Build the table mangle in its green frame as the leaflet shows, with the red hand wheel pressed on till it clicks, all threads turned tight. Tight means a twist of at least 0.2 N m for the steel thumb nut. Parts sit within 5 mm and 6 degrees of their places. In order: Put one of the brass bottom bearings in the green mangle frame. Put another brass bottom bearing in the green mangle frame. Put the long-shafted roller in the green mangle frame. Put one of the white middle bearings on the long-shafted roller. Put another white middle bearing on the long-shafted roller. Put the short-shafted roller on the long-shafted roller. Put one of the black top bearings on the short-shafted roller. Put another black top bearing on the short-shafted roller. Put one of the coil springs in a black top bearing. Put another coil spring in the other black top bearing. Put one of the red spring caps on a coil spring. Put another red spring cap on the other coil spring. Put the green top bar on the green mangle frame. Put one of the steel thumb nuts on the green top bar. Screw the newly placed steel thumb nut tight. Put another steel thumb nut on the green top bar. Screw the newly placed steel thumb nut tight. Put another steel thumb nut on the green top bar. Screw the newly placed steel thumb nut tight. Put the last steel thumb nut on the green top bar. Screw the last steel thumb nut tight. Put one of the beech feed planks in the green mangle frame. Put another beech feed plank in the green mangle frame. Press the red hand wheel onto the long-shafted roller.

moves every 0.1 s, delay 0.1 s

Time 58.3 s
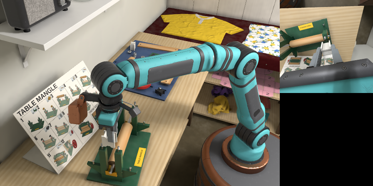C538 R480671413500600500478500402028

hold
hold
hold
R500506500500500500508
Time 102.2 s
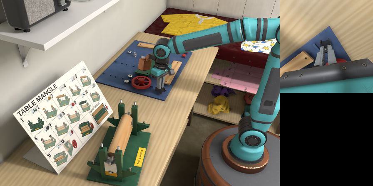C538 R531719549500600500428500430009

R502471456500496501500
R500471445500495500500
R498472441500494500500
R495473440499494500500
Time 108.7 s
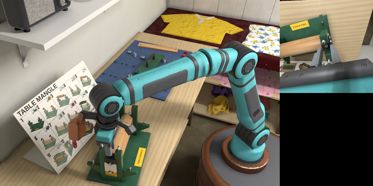C538 R477689414501600500478500402024

R506476516500503500500
R510483530500506500500
R515489545500509500500
R518493557500511500500
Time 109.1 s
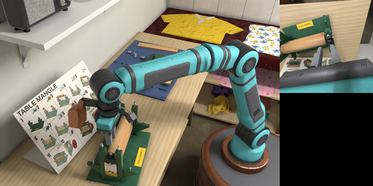C538 R478680419501600500475500403024

R520497562500513501500
R520499564501514501500
R521500564501515500503
R520501564501516500500
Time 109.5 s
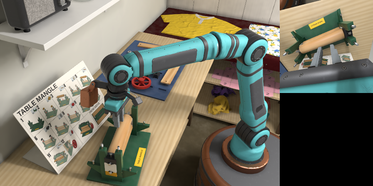C538 R486679443500600500458500409024

R520502564500517500500
R520503564500518500500
R520503564500518500500
R520504564501518500500
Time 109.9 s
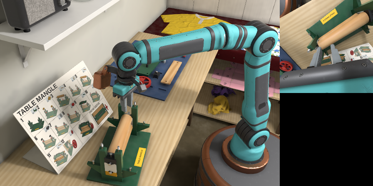C538 R491680462500600499442499418027

R520505563501519500503
R520505563501519500500
R519506563501520500500
R520506564501520500500
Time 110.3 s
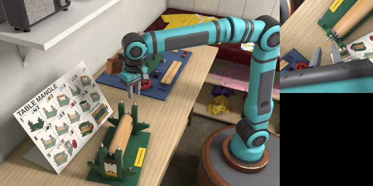C538 R498682485500600499425500434030

R520507564501520500500
R520508564501520500500
R519508563501520500503
R519509563501520500500
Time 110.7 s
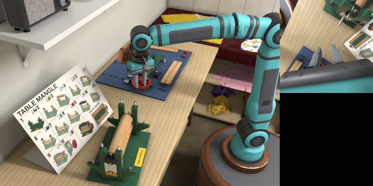C538 R505685510500600500409500458030

R519509563501519500500
R520510563501519500500
R520511563501519500500
R519512563500519500500
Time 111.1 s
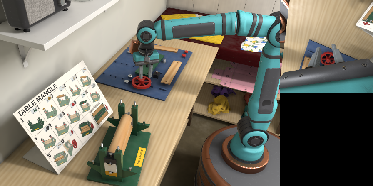C538 R511689530500600500403500478033

R519512563500518500500
R518513563501518500500
R519514562501517500500
R519516561501516500500
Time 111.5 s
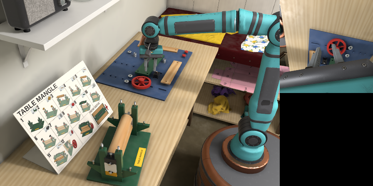C538 R518693552500600499400500501033

R519518561501515500500
R518521560501515500500
R517524557501514500500
R515528552501512500500
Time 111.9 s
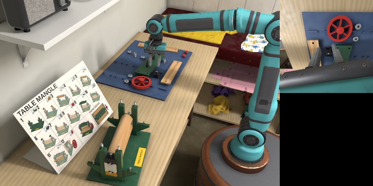C538 R525701577500600499403500523033

R512528541501509500500
R507526526501506500500
R504518512501504500500
R501509504
